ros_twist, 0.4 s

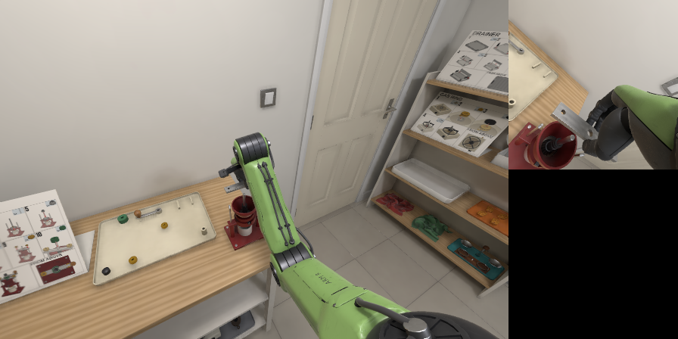R 608 -254 1126, -1 -20 -98, 100 -4 0, 19, tips 15 29 124, 24 63 126, 6 63 125, -10 43 55. Base. Camera 128 -39 1581, 71 -36 -61, -46 -89 0

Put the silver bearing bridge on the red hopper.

twist: {linear: {x: 0.003, y: 0.004, z: -0.049}, angular: {x: 0.01, y: -0.03, z: -0.02}}
gripper: {position: 0.004}
thumb: {thumb_x: 0.000, thumb_y: 0.000, thumb_z: 0.000}
index: {index_x: 0.000, index_y: 0.000, index_z: 0.000}
middle: {middle_x: 0.000, middle_y: 0.000, middle_z: 0.000}
ring: {ring_x: 0.000, ring_y: 0.000, ring_z: 0.000}
cmd_vel: {linear: {x: 0.000, y: 0.000}, angular: {z: 0.000}}
